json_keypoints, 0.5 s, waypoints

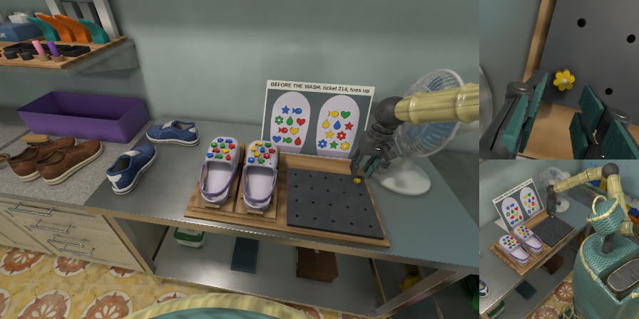R 796 -157 75, 0 0 -100, -22 97 0, 35. Base. Camera 127 32 614, 68 29 -67, 39 -92 0
{"arm": {"points": [796.4, -157.6, 194.8, 802.5, -184.0, 74.7, 790.1, -130.4, 74.8]}, "base": [0.0, 0.0, 0.000]}

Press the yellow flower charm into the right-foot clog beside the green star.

{"arm": {"points": [796.8, -156.6, 193.8, 802.9, -183.1, 73.7, 790.5, -129.5, 73.9]}, "base": [-0.1, 0.0, 0.001]}
